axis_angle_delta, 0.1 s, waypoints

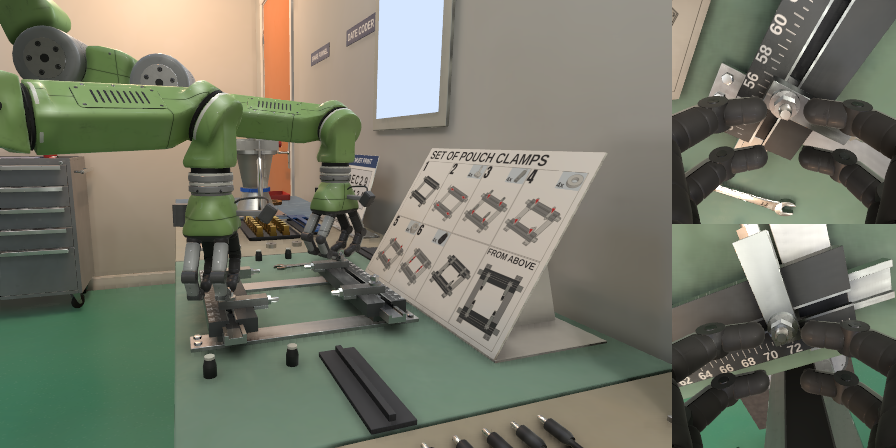R 368 -76 54, 0 -1 -100, -31 -95 1, 21, tips 19 -19 130, 18 19 131, -18 19 131, -18 -18 131. L 608 92 53, 0 0 -100, -89 -46 0, 22, tips 18 19 130, 18 -18 131, -18 -19 131, -18 18 131. Base. Camera 323 -712 273, 33 93 -18, 94 -33 1

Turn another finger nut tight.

right position: 0.0 -0.7 0.0; rotation: 0.00 0.00 1.00 22.8; gripper: 2.3; thumb: 0.0 -0.1 0.0; index: 0.0 0.1 0.0; middle: 0.0 0.0 0.0; ring: 0.0 0.0 0.0
left position: -0.6 -0.5 0.0; rotation: 0.00 -0.01 1.00 22.5; gripper: 2.1; thumb: 0.0 0.1 0.0; index: 0.0 0.0 0.0; middle: 0.0 0.1 -0.1; ring: 0.0 -0.1 -0.1
base: 0.0 0.0 0.0
